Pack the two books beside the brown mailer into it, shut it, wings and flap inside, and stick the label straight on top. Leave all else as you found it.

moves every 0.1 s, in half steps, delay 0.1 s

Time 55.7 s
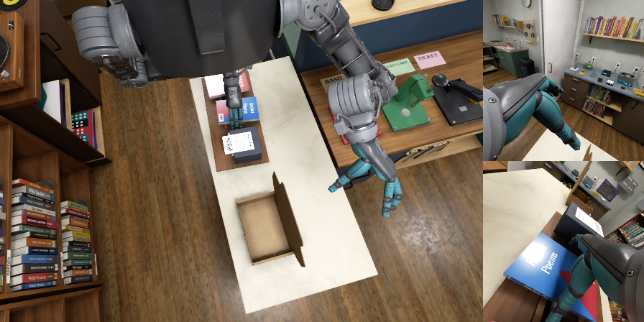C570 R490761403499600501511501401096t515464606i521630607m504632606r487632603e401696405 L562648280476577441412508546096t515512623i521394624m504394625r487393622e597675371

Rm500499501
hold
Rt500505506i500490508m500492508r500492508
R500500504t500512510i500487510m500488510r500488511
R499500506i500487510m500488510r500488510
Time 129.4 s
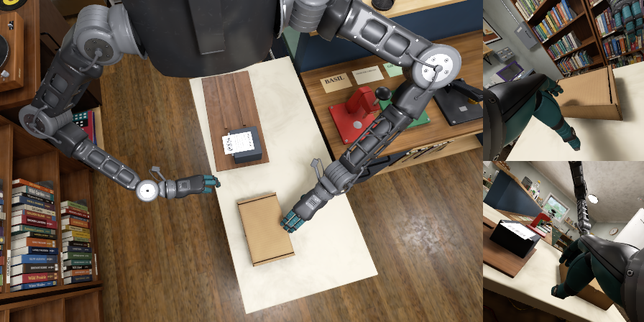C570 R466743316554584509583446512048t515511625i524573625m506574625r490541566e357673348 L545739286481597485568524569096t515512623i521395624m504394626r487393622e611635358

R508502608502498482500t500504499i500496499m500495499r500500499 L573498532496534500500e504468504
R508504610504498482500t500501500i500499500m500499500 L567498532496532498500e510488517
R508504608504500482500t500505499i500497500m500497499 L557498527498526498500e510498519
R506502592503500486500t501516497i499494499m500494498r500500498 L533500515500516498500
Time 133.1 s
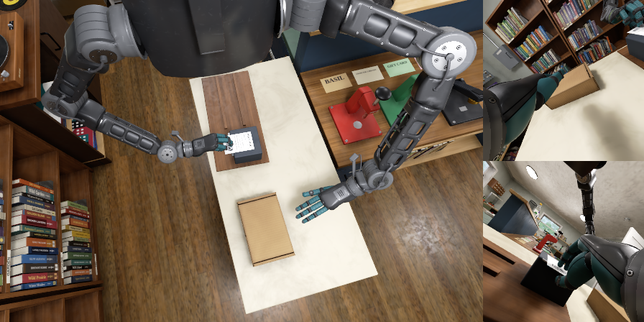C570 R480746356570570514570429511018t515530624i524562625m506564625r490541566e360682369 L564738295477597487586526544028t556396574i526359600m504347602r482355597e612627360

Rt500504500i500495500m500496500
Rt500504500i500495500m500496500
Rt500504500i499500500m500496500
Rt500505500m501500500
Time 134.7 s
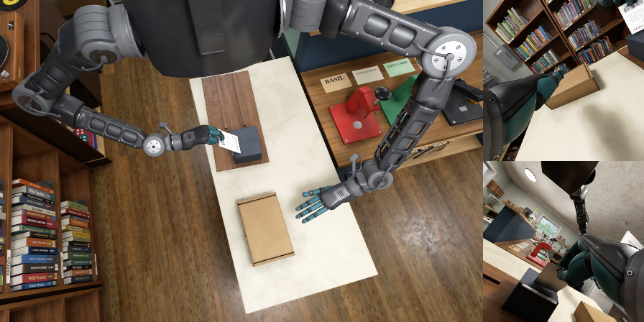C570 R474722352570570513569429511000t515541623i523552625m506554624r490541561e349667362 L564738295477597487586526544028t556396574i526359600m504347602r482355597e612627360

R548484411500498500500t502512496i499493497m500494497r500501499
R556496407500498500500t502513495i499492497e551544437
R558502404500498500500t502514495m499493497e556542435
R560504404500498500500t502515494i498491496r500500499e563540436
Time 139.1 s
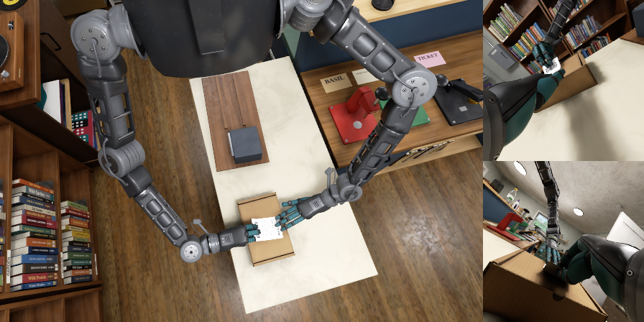C570 R505745274568571519570429509000t516542623i523551625m505551623r490543556e409687321 L550758291476596486586528543029t556396574i527358600m505346602r483355598e605649355

R510470503 L535446509502500498500i500497496m500500499
R512468505 L545444512i500499499r501501500e529456538
R516464505 L545452510i500499501r500497496e526470542
R521462506 L535464509i500500501e519482536
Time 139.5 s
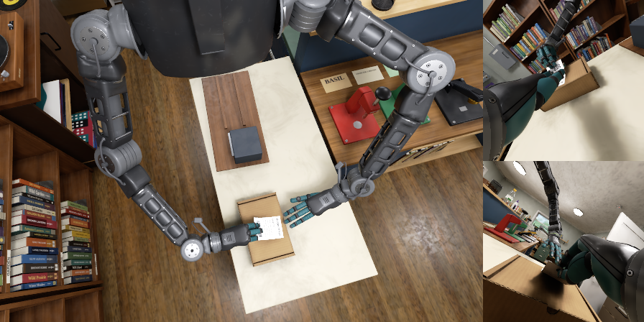C570 R507739275568571519570429509000t516542623i523551625m505551623r490543556e407686321 L557747292478597487587526543030t556396574i527356596m504347602r483359603e611640360

R520460504 L520478504r499495494e510492519
R522460504 L508490501
R523460506 Li500499499
R523462506
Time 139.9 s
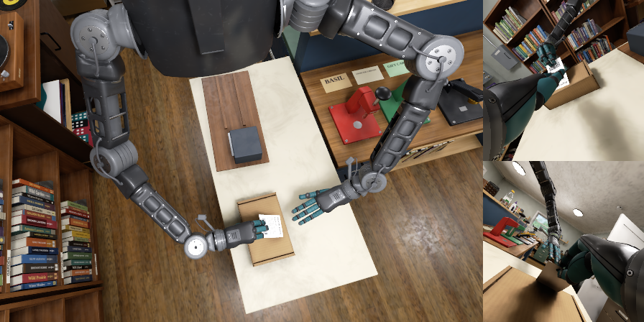C570 R513730276568571519570429509000t516542623i523551625m505551623r490543556e404685320 L562742294478597488587526543030t556396574i527356597m504347602r483358602e614637366

R514474505
R506488501 Li500499499
hold
R500500500t504531484i494479489
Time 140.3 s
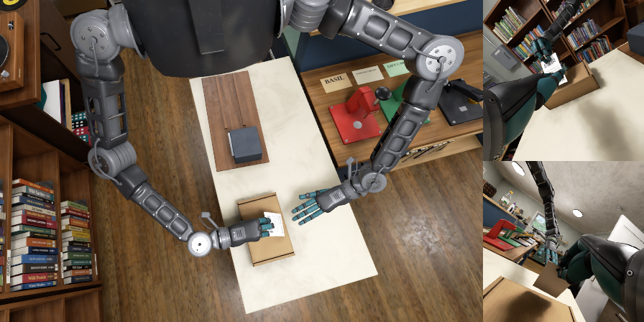C570 R515725277568571519570429509000t516542623i523551625m505551623r490543556e404684320 L562742294478597488587526543030t556396574i527355596m504347602r483358602e614637366

hold
R498510498500492500500 L492506499
R496524496500480500500 L482514496
R488532495500482500500e534488481 L475520492
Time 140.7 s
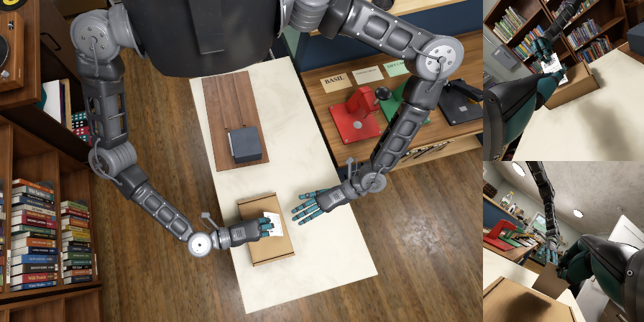C570 R515726277568571520570429511000t515542624i524550625m505551623r490543556e405684319 L562743294478597488587526543031t556396574i527355595m504347602r483358602e613638365

R475534494 L475520492
R467538493500498502500 L473520494
R469542493 L475520494
R477540492 L475520494
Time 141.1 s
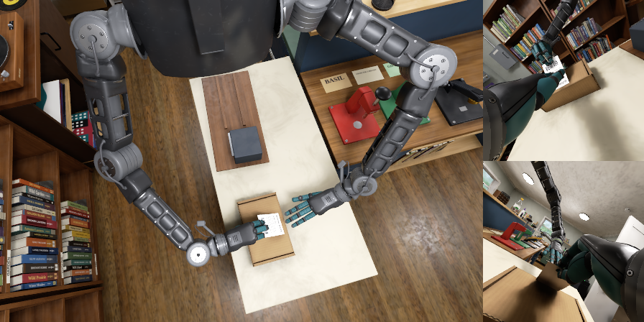C570 R510733276566571526569429516000t515542624i524550625m505551623r490543556e410683317 L556747292478597488587526543031t556396574i527355595m504347602r483358602e611641362

R482540496 L475520494
R488536497 L473520494
R490534497 L475518494
R494522499 L482514496
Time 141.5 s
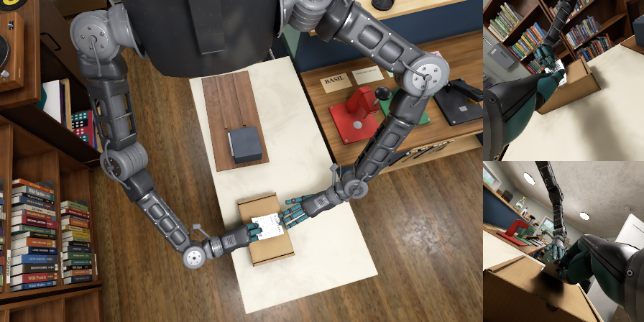C570 R506741275566571526569429516000t515542624i524550625m505551623r490543556e414684318 L551751291478597488587525543031t556396574i527355595m504347602r483358602e609645359

hold
hold
hold
L494516501
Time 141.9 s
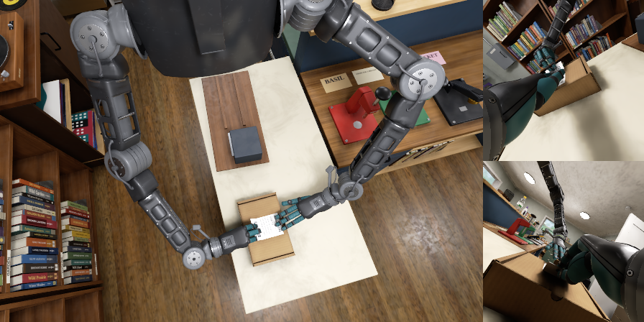C570 R505744274566571526569430517000t515542624i524550625m505551623r490543556e416684318 L549753290478597488587525543031t556396574i527355595m504347602r483358602e607647358

L492532499
L494534501
L502522502
L506518503r500497496
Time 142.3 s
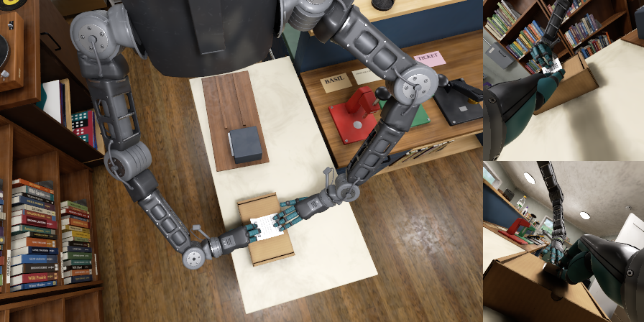C570 R505744274566571526569430517000t515542624i524550625m505551623r490543556e416684318 L548758290478597488587526543031t556396574i527355595m504347602r483358601e606651357

L506520501
L504516504r499499498
Ri494479488 Li500501501r499503503
Lm500502503r498501500
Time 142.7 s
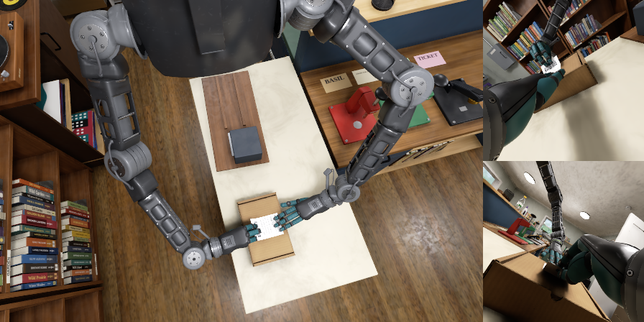C570 R505744274566571526569430516000t515541624i524550625m505551623r490543556e416684318 L549760290476596486586527542032t556396574i527354594m505344598r484354596e605653358

Lr499504503
Rt503524489i496484492m500488493 Lm500503504r498501500
Rt501509497i499494498m500496498 Li500502502m500505506r498504503
Rt500499500i500501500m500501500 Lr498502499
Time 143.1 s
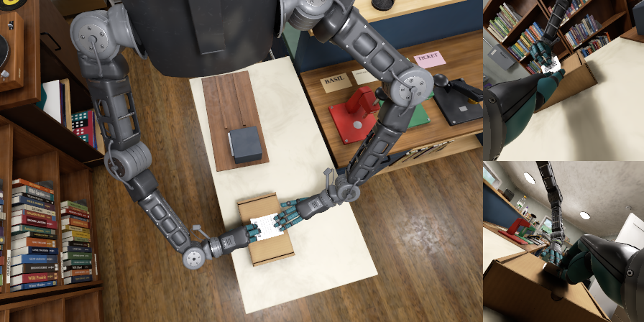C570 R505744274566571526569430516000t515541624i523550625m505551623r490543556e416684318 L549760290476596486586528542032t556396574i527355595m505344599r483354596e605653358

Rt500497500i500503500m500503500 Li500503503m500506507r498503501
R500500500t500495500i500505500m500505500 Li500503503r498502499
Rt500489500i500514501m500512501r500498504 Li500504504m500507508r499500498
Rt500488500i500512500m501509502r500499505 Lr499500499
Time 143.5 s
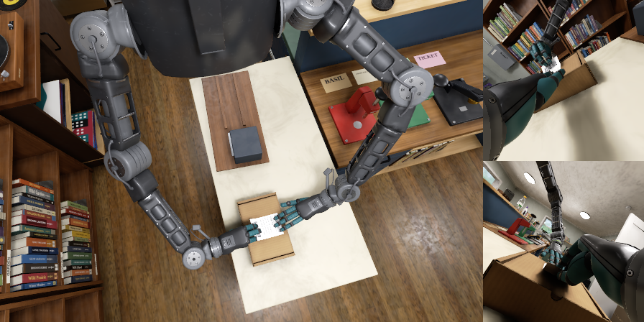C570 R505744274566571526569430517002t515537624i523554625m505555623r490543556e416684318 L549760290476596486586528542031t556396574i527355595m505344599r481355595e605653358

Rt500489500i500508500m501507502r500499505 Lm499508509
Rt500492500r500499505 Li500503503r500498499
Rr500499504 Lm499509510r501498500
Rt499497500r500499504
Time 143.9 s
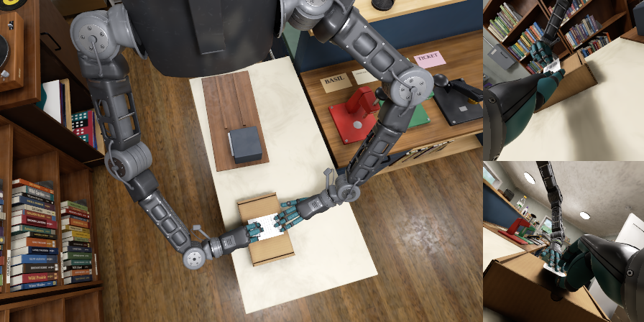C570 R506744274566571526569430517023t515526624i523565625m506564625r490541563e416684318 L549760290476596486586528543031t556396574i527356595m505344599r481353593e605653358

Rt500502501 Li500502503m499510510r501502503
Rt500505501 Lm499510511r501503504
Li500502503
Rt500503500 Li500504505m499510511
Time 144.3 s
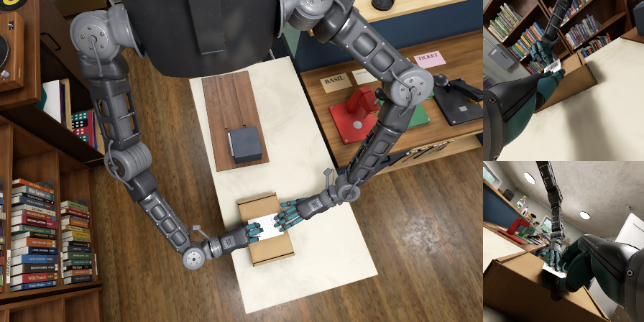C570 R505744274566571526569430517022t515527625i523565625m506564625r490541566e416684318 L548760290475596486586528542031t556396574i527356596m505345600r482354595e605653358

hold
R494500501 L502510504r500501502
R486500497 Lr500501502
R475498494
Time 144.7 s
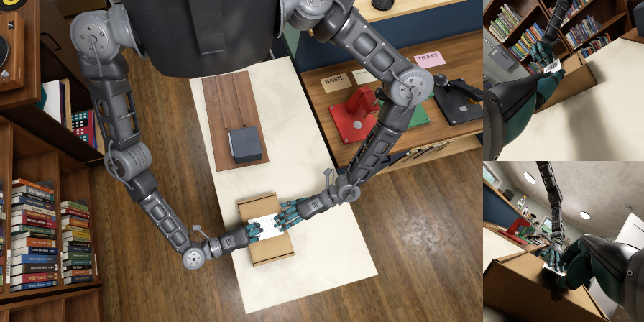C570 R505744274566571526569430517020t515529625i523565625m506564625r490541566e416684318 L548760290475596486586528542030t556396574i527356597m505345601r482354596e605653358

R469496493 Lm498510510
R455488490 Lr501502502
R443478487e447492497 Lm498511510
R428468482e435486496 Li499503504m498511511r500501501
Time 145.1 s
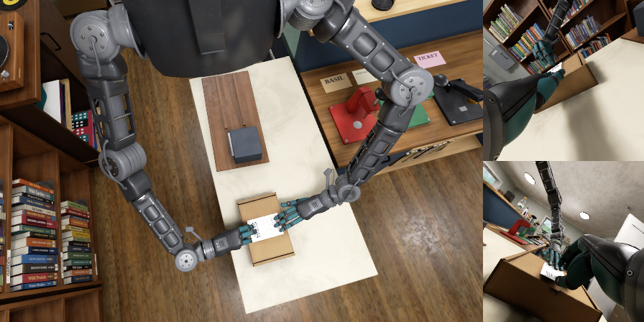C570 R499743272566571526569430517020t515529625i523565625m506564625r490541566e411684318 L548759290475596486586529542030t556396574i527357597m505346601r482355597e605653358

R422460481e432484498 Lr500501502
R428462484e442484501 Li499503503
R443472487e456486502 Li499505505r500501501
R467482493
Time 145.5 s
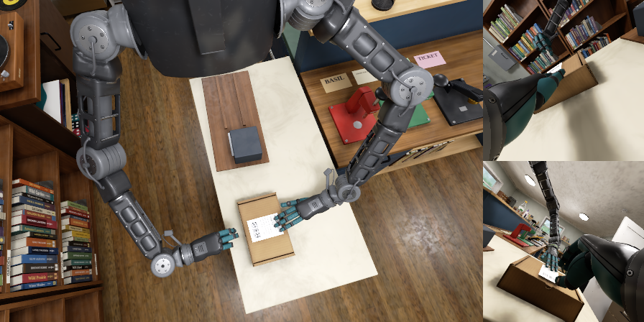C570 R483735269566571525569430516020t515529625i523565625m506564625r490541566e397681318 L548759290475596486586529542030t556396574i527357598m504346601r482355597e605653358

Li500502502
R498498500
hold
Rt500498500i500502500m500503500 Lr500500499
